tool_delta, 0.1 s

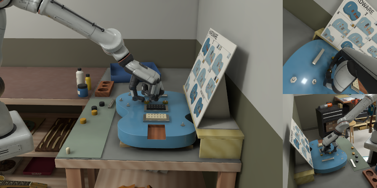R 22 447 1086, 0 100 0, 100 0 -4, 4, tips 28 48 155, 25 84 156, 9 62 93, -14 58 83, -31 58 75. Base. Camera 512, 0 35 94, 100 0 0

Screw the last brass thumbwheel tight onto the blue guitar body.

R499500500500500515496t499519490i503484491m500501497r500502498l500501498 B500500500
